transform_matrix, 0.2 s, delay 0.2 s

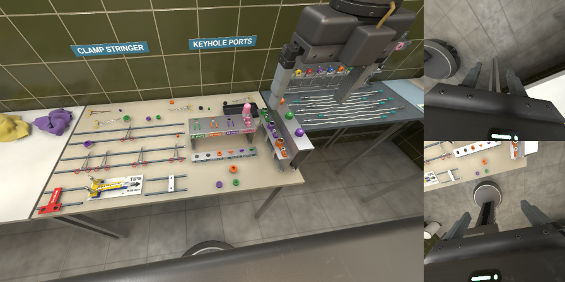R 327 -205 522, 0 0 -100, 0 -100 0, 110. L 163 839 115, 0 0 -100, 71 70 0, 55. Base. Camera 124 -10 698, 61 -9 -79, -14 -99 0
right matrix: 1.000 0.000 0.002 0.327 0.000 -1.000 0.002 -0.205 0.002 -0.002 -1.000 0.522; gripper: 0.110
left matrix: -0.703 0.711 -0.001 0.163 0.711 0.703 -0.003 0.839 -0.002 -0.002 -1.000 0.115; gripper: 0.055
base: 0.000 0.000 0.000

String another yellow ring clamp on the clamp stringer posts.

right matrix: 1.000 0.000 0.002 0.327 0.000 -1.000 0.003 -0.205 0.002 -0.003 -1.000 0.522
left matrix: -0.703 0.712 -0.001 0.164 0.712 0.703 -0.003 0.838 -0.001 -0.003 -1.000 0.115
base: 0.035 -0.001 -0.089
